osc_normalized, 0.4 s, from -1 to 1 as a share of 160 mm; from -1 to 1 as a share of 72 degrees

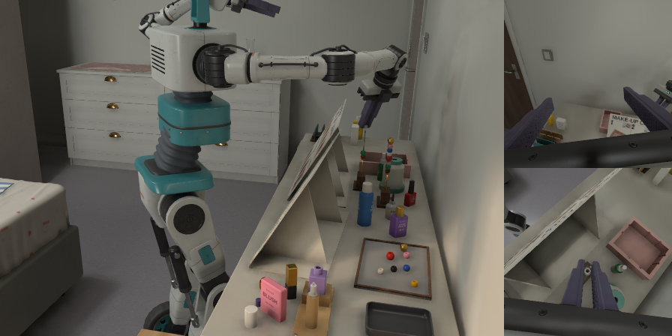R 584 -174 227, 1 45 -89, 100 -2 0, 13. L 444 255 570, 89 -35 -29, -32 -94 14, 128. Base. Camera -429 -1552 640, 38 87 -33, 92 -40 1

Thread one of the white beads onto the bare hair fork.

[0.004, 0.000, -0.043, 0.000, 0.000, 0.000, 0.99, 0.000, 0.000, 0.000, 0.000, 0.000, 0.000, -1.00, 0.000, 0.000, 0.000]
